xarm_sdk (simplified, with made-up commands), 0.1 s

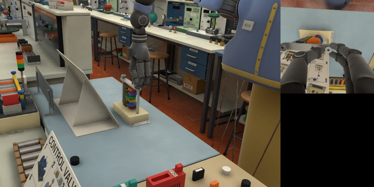R 667 -150 184, 0 0 -100, 2 100 0, 11, tips 0 -17 176, 15 17 177, -15 17 178. Base. Camera 1208 801 567, -47 -80 -37, -87 49 3
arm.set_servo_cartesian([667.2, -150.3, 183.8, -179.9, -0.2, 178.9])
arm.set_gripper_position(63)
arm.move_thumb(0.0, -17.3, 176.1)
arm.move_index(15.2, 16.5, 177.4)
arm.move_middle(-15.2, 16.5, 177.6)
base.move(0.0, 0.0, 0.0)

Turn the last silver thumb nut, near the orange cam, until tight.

arm.set_servo_cartesian([666.6, -149.1, 183.4, -179.9, -0.3, 175.8])
arm.set_gripper_position(0)
arm.move_thumb(0.0, 8.6, 163.1)
arm.move_index(15.2, -1.6, 170.0)
arm.move_middle(-15.2, -2.6, 169.4)
